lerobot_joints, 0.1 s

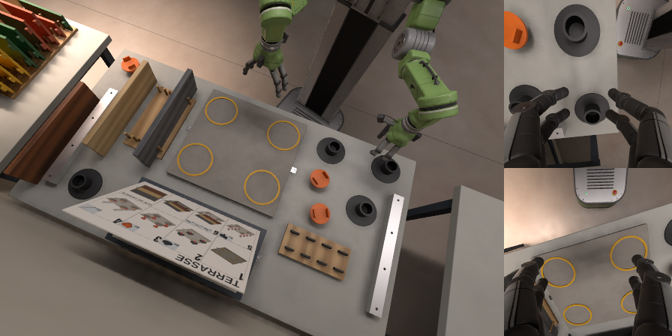R joints -11 -20 90 41 124 143 45, 486 -117 1009, 0 0 -100, 0 100 0, 126, tips 18 -74 147, 18 74 147, -18 74 147, -18 -74 147. L joints 26 -28 67 73 60 -147 40, 398 351 943, 0 0 -100, -99 -11 0, 58, tips 18 37 147, 18 -36 147, -18 -36 147, -18 36 147. Torso joints 784. Base. Camera 991 165 1691, -30 -16 -94, -61 79 6
{"right_j1.pos": -11.2, "right_j2.pos": -19.6, "right_j3.pos": 89.6, "right_j4.pos": 40.5, "right_j5.pos": 123.6, "right_j6.pos": 143.2, "right_j7.pos": 44.8, "right_grip.pos": 100, "right_thumb_x.pos": 18.4, "right_thumb_y.pos": -73.8, "right_thumb_z.pos": 146.7, "right_index_x.pos": 18.4, "right_index_y.pos": 73.6, "right_index_z.pos": 146.7, "right_middle_x.pos": -18.4, "right_middle_y.pos": 73.6, "right_middle_z.pos": 146.7, "right_ring_x.pos": -18.4, "right_ring_y.pos": -73.6, "right_ring_z.pos": 146.7, "left_j1.pos": 25.8, "left_j2.pos": -27.6, "left_j3.pos": 66.6, "left_j4.pos": 73.3, "left_j5.pos": 59.7, "left_j6.pos": -147.2, "left_j7.pos": 40.2, "left_grip.pos": 46, "left_thumb_x.pos": 18.4, "left_thumb_y.pos": 37.2, "left_thumb_z.pos": 146.9, "left_index_x.pos": 18.4, "left_index_y.pos": -36.5, "left_index_z.pos": 146.5, "left_middle_x.pos": -18.4, "left_middle_y.pos": -36.5, "left_middle_z.pos": 146.5, "left_ring_x.pos": -18.4, "left_ring_y.pos": 36.5, "left_ring_z.pos": 146.5, "t1.pos": 783.9, "forward.pos": 0.0, "left.pos": 0.0, "turn_left.pos": 0.0}

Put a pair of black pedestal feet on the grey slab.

{"right_j1.pos": -11.2, "right_j2.pos": -19.5, "right_j3.pos": 89.5, "right_j4.pos": 40.5, "right_j5.pos": 123.6, "right_j6.pos": 143.2, "right_j7.pos": 44.8, "right_grip.pos": 100, "right_thumb_x.pos": 18.4, "right_thumb_y.pos": -73.8, "right_thumb_z.pos": 146.7, "right_index_x.pos": 18.4, "right_index_y.pos": 73.6, "right_index_z.pos": 146.7, "right_middle_x.pos": -18.4, "right_middle_y.pos": 73.6, "right_middle_z.pos": 146.7, "right_ring_x.pos": -18.4, "right_ring_y.pos": -73.6, "right_ring_z.pos": 146.7, "left_j1.pos": 29.4, "left_j2.pos": -25.8, "left_j3.pos": 62.1, "left_j4.pos": 75.8, "left_j5.pos": 59.4, "left_j6.pos": -146.9, "left_j7.pos": 27.4, "left_grip.pos": 46, "left_thumb_x.pos": 18.4, "left_thumb_y.pos": 37.0, "left_thumb_z.pos": 146.8, "left_index_x.pos": 18.4, "left_index_y.pos": -36.7, "left_index_z.pos": 146.9, "left_middle_x.pos": -18.4, "left_middle_y.pos": -36.7, "left_middle_z.pos": 146.9, "left_ring_x.pos": -18.4, "left_ring_y.pos": 36.7, "left_ring_z.pos": 146.9, "t1.pos": 783.9, "forward.pos": 0.0, "left.pos": 0.0, "turn_left.pos": 0.0}
